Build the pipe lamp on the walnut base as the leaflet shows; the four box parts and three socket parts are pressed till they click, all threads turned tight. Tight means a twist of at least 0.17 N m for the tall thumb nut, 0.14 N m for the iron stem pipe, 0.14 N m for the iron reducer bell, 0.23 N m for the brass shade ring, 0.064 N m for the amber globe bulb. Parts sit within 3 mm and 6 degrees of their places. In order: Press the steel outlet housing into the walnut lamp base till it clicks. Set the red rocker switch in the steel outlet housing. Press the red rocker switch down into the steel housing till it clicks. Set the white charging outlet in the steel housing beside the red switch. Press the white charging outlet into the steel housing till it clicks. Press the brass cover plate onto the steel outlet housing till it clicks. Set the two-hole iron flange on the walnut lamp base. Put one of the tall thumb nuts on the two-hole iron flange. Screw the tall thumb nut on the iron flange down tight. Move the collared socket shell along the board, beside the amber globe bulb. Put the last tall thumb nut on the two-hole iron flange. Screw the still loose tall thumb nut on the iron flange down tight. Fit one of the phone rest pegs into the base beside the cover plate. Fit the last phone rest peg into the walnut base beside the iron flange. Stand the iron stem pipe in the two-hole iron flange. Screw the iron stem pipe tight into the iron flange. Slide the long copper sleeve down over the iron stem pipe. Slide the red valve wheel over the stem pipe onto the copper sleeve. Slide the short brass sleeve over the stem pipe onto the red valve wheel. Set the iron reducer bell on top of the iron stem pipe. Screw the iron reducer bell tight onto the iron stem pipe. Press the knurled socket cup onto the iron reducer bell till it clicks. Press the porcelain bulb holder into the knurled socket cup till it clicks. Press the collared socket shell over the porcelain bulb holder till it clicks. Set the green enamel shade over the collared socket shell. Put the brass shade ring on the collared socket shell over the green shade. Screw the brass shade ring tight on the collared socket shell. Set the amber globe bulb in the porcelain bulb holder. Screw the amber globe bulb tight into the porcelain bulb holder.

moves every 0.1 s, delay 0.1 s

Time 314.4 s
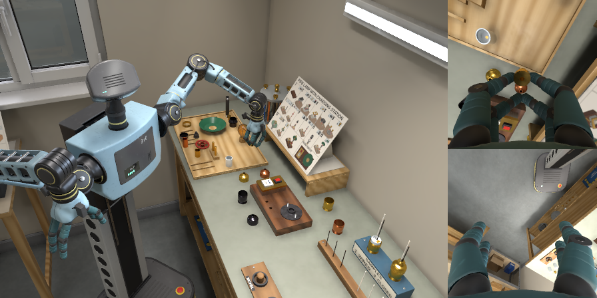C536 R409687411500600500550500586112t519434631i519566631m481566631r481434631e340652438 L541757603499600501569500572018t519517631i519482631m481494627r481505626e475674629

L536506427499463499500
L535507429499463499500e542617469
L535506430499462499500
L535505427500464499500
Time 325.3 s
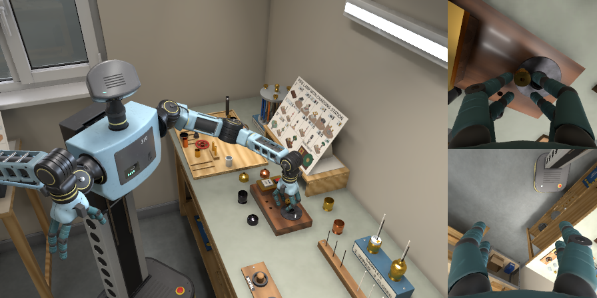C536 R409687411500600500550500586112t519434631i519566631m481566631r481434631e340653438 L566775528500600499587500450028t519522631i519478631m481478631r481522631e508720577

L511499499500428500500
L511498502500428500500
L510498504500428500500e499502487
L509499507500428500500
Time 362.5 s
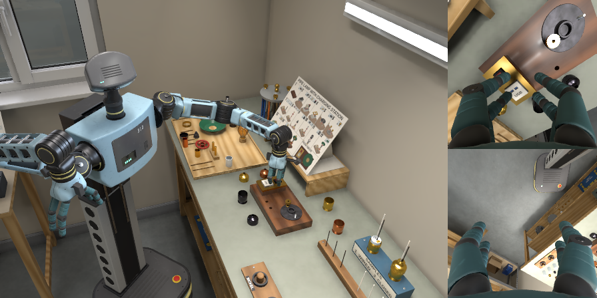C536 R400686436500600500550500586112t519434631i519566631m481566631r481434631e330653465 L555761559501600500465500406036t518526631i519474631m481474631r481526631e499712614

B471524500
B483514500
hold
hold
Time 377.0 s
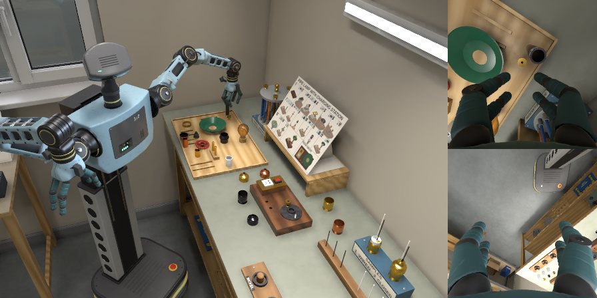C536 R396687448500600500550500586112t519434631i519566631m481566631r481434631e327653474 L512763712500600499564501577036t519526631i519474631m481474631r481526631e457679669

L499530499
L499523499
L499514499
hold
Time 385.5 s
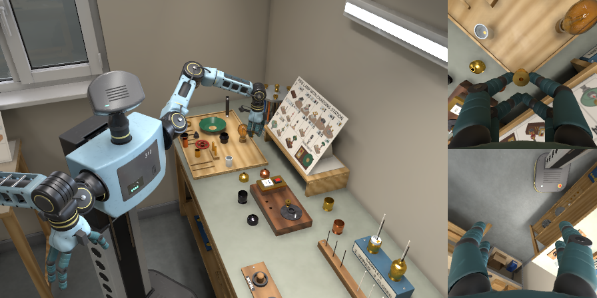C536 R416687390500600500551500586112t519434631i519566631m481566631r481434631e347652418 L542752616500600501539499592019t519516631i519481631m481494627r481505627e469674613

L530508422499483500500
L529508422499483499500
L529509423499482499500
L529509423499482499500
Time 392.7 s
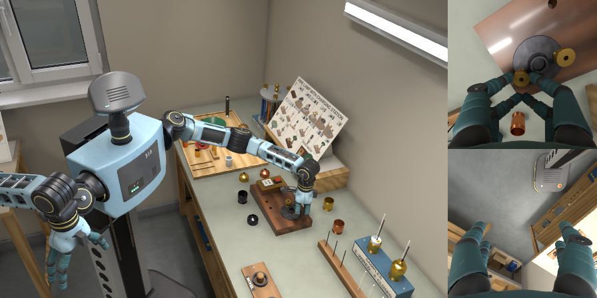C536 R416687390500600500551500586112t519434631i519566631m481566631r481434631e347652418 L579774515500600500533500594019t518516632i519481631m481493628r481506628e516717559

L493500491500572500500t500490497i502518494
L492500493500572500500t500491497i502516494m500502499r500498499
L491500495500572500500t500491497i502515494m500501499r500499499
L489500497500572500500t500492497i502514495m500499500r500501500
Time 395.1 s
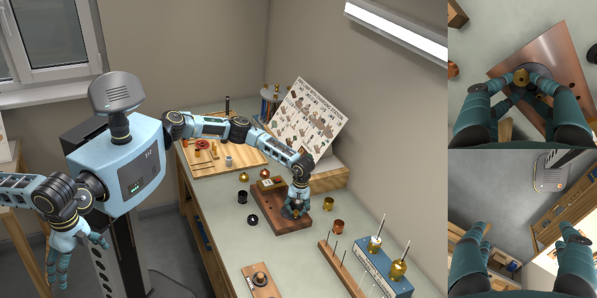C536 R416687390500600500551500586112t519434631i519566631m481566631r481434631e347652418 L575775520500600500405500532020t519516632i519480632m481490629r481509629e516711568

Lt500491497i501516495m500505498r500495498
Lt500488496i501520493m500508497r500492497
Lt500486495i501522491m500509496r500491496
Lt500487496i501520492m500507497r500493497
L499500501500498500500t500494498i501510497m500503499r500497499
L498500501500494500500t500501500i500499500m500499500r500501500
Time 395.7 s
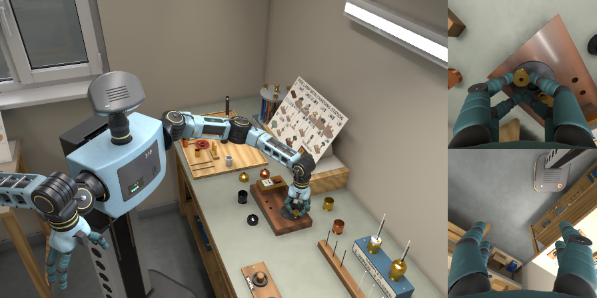C536 R416687390500600500551500586112t519434631i519566631m481566631r481434631e347652418 L576775520500600500407500536019t519516631i519481631m481493628r481505628e516711568

L497500501500484500500t500503500i500497500m500497500r500503500
L494500501500471500500t500504500i500496500m500495500r500505500
L492500500500455500500t500506499i500495499m500491501r500510501
L490499499500441500500m500490502r500512502
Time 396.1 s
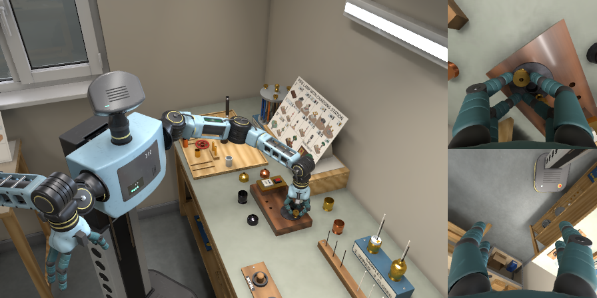C536 R416687390500600500551500586112t519434631i519566631m481566631r481434631e347652418 L575775520500600500401500515026t519520632i519477632m481490628r481509628e516711569

L490499498500433500500t500502500i500501500m500491503r500510503
L490499496500429500500m500493502r500507502
L491499494500427500500r500504501
L492500492500427500500r500503501
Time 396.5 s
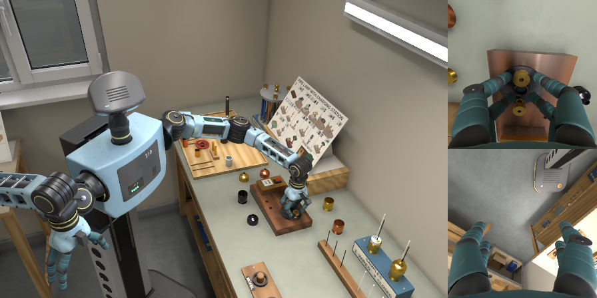C536 R416687390500600500551500586112t519434631i519566631m481566631r481434631e347652418 L572775519500600500417500444030t519523631i519477631m481480631r481520630e515712571

L494500491500427500500
L496499490500427500500
L498499489500427500500
L500499489500427500500
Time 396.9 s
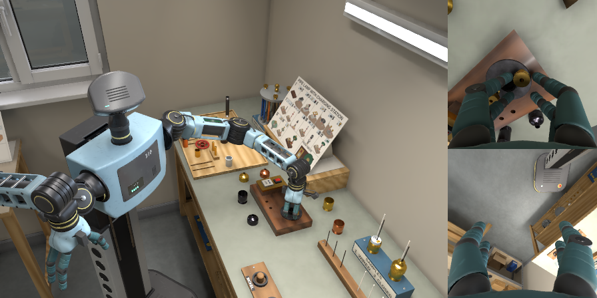C536 R416687390500600500551500586112t519434631i519566631m481566631r481434631e347652418 L570775516500600500487500401029t519523631i519477631m481478631r481522631e515714569

L502500490500427500500
L505500491500427500500
L506499492500427500500
L508499494500427500500
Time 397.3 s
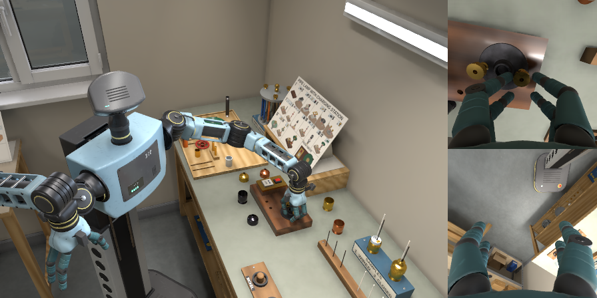C536 R416687390500600500551500586112t519434631i519566631m481566631r481434631e347652418 L571775513500600500565500424029t519523631i519477631m481478631r481522631e516715565

L509499496501427500500
L510499498500427500500
L510499501500427499500
L510499503500427499500
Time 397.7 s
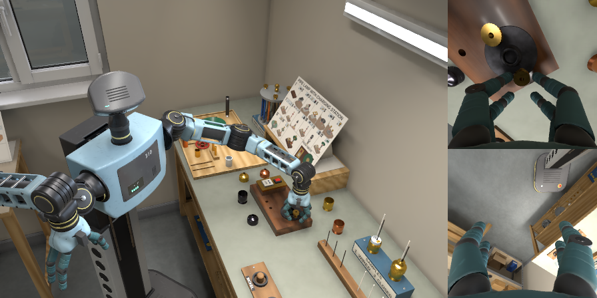C536 R416687390500600500551500586112t519434631i519566631m481566631r481434631e347652418 L574775511500600500600500497029t519523631i519477631m481478631r481522631e516716561

L509499505500427500500
L508500507500427500500
L507500509500427500500
L505500510500427500500
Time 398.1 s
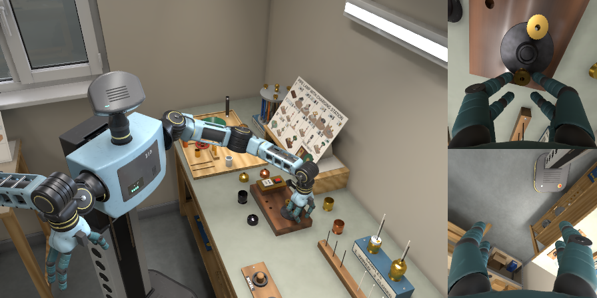C536 R416687390500600500551500586112t519434631i519566631m481566631r481434631e347652418 L578775513500600500569500572029t519523631i519477631m481478631r481522631e516716559

L503499511500427500500
L501499512500428500500
L499499511500435500500
L498499509500447500500
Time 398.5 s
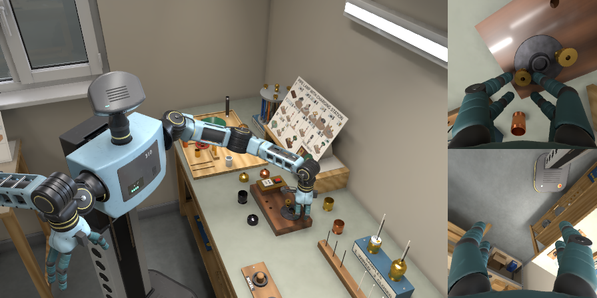C536 R416687390500600500551500586112t519434631i519566631m481566631r481434631e347652418 L579775516500600500493500600029t519523631i519477631m481478631r481522631e516717560

L498499506500464500500
L498499504500480500500
hold
hold
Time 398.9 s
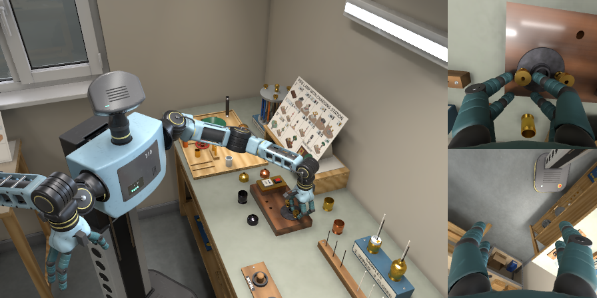C536 R416687390500600500551500586112t519434631i519566631m481566631r481434631e347652418 L579774518500600500455500589029t519523631i519477631m481478631r481522631e515718562

hold
L499500500500502500500t500498500i500502500r500498500
L499500500500506500500t500494500i500506500m500504501r500495500
L500499498500513500500r500495500
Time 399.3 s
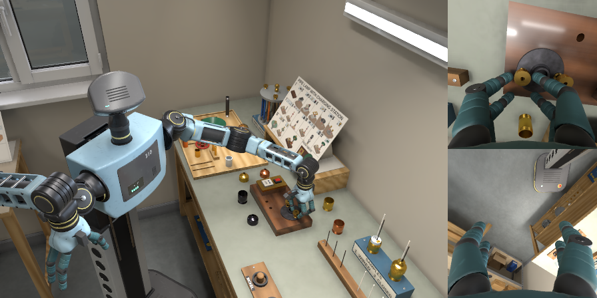C536 R416687390500600500551500586112t519434631i519566631m481566631r481434631e347652418 L579775518500600500454500589027t519522631i519478631m481478631r481521631e515718562

L501499496500526500500t500494500i500506500m500504500r500495500
L501499494500540500500t500498500i500502500m500503500r500498500
L500499492500554500500t500493497i500510496m500509497r500492497
L499500490500563500500t500487494i500519492m500516493r500484493
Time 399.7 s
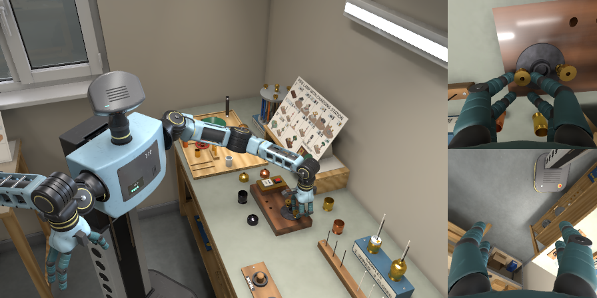C536 R416687390500600500551500586112t519434631i519566631m481566631r481434631e347652418 L579774517500600500484500599021t519518632i519481632m481483631r481516631e516717560

L497500489500569500500t500484493i500525489m500521490r500479490
L494499490500571500500i500524489m500515492r500485492
L492499491500572500500m500510495r500491495
L490499493500572500500
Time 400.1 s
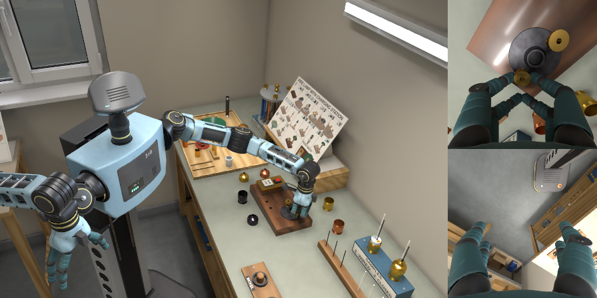C536 R416687390500600500551500586112t519434631i519566631m481566631r481434631e347652418 L578775513500600500558500582018t519517631i519482631m481494627r481505626e516716558

L489499495500572500500
L488499497499572500500
L487499499500572500500
L487499501500572500500
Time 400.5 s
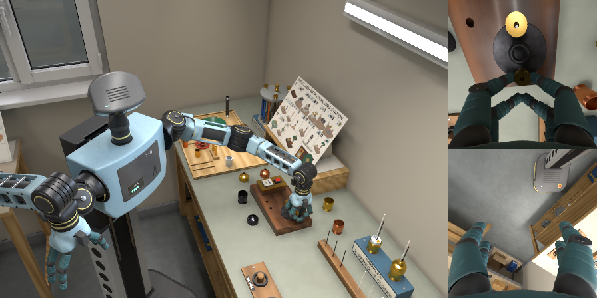C536 R416687390500600500551500586112t519434631i519566631m481566631r481434631e347652418 L575775511500600500599500513018t519517631i519482631m481494627r481505626e516715560

L488499504500573500500
L489499506500573501500
L490499508500572501500
L492499510500572500500
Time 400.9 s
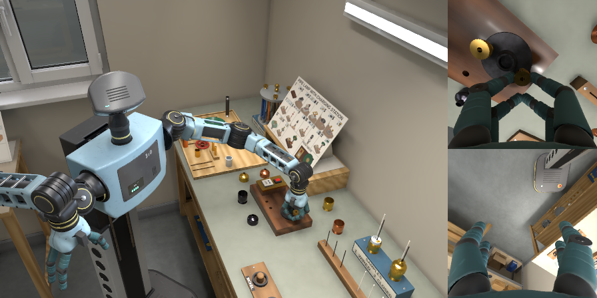C536 R416687390500600500551500586112t519434631i519566631m481566631r481434631e347652418 L571775512500600500576500435018t519517631i519482631m481494627r481505626e516715565

L494499511500572500500
L496499512500572500500
L499499512500572500500
L501499512500572500500
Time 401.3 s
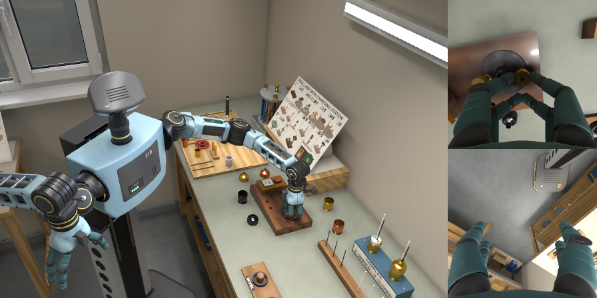C536 R416687390500600500551500586112t519434631i519566631m481566631r481434631e347652418 L570775516500600500494500400018t519517631i519482631m481494627r481505626e515713570

L504499512500572500500
L506499511500572500500
L508499509500572500500
L509499507500573500500
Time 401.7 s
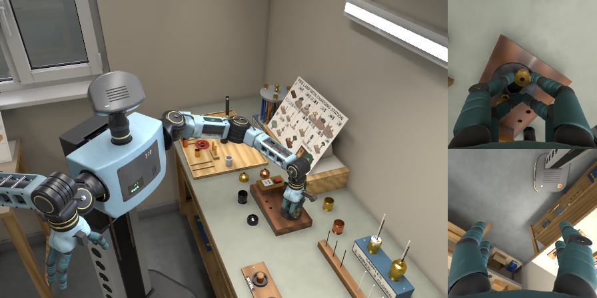C536 R416687390500600500551500586112t519434631i519566631m481566631r481434631e347652418 L571775520500600500422500437018t519517631i519482631m481494627r481505626e515712571

L510499505500573500500
L511499502500571500500
L509499501500560500500
L507499500500547500500
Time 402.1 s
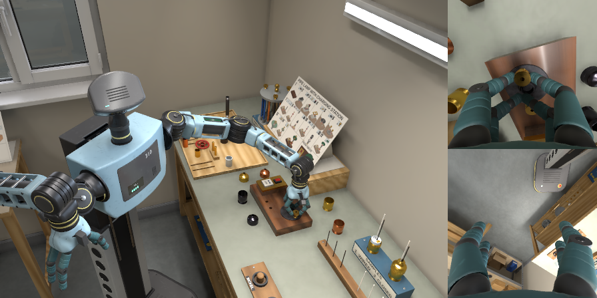C536 R416687390500600500551500586112t519434631i519566631m481566631r481434631e347652418 L575775521500600500401500512018t519517631i519483631m481494627r481505626e516711569

L504499499500529500500
hold
hold
hold
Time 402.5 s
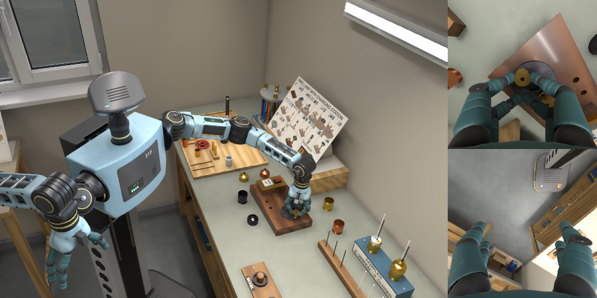C536 R416687390500600500551500586112t519434631i519566631m481566631r481434631e347652418 L576775520500600500407500536018t519517631i519483631m481494627r481505626e516711568

hold
L499499501500497500500t499489496i501518493m500507497r500493497
L498499501500491500500t500496499i500506498m500502499r500498499
L496499502500478500500t500501500i500499500m500499500r500501500
L493499502500464500500t500503500i500497500m500497500r500503500
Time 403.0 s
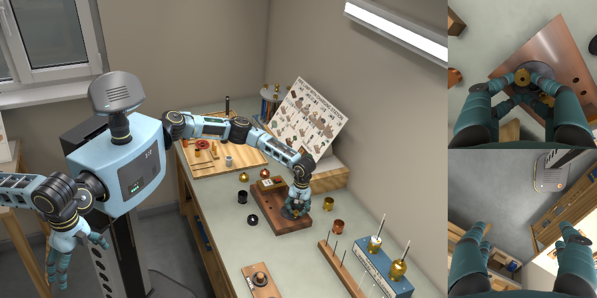C536 R416687390500600500551500586112t519434631i519566631m481566631r481434631e347652418 L576775520500600500405500531020t519518631i519482631m481493627r481506627e516711568

L491499501500449500500t500504500i500495500m500496500r500504500
L489499499500438500500
L488499497500431500500i500498500
L489500496500428500500m500493502r500507502
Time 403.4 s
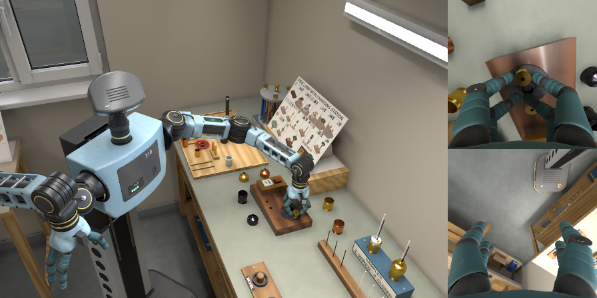C536 R416687390500600500551500586112t519434631i519566631m481566631r481434631e347652418 L574775520500600500401500484028t519522631i519478631m481490627r481509627e516711570

L490499493500427499500m500491503r500509503
L492499491500426500500m500491503r500510503
L494500490500426500500m500493503
L496500489500427500500r500505502
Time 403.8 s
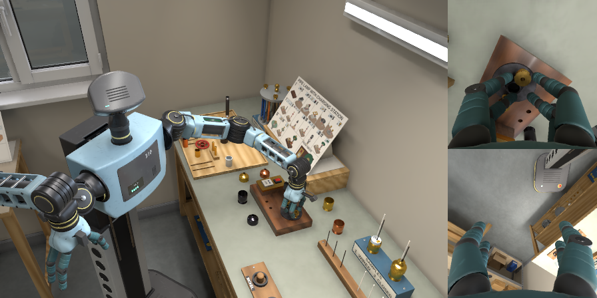C536 R416687390500600500551500586112t519434631i519566631m481566631r481434631e347652418 L571775518500600500445500416029t519522631i519477631m481483629r481517629e515712571

L498499489500427500500m500497501r500503501
L500499489500427500500
L503499490500427500500
L506499491500427500500
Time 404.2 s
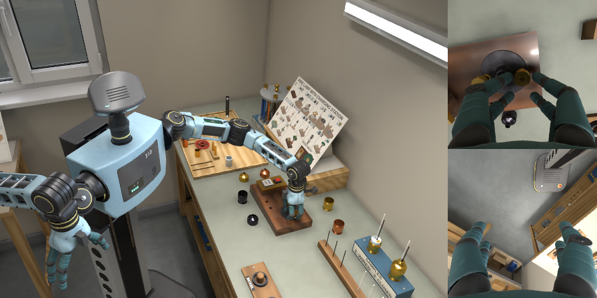C536 R416687390500600500551500586112t519434631i519566631m481566631r481434631e347652418 L570775514500600500536500407029t519522631i519477631m481478631r481522631e516714567

L507499492500427499500
L509499494500426499500
L510500497500426500500
L510500499500427500500
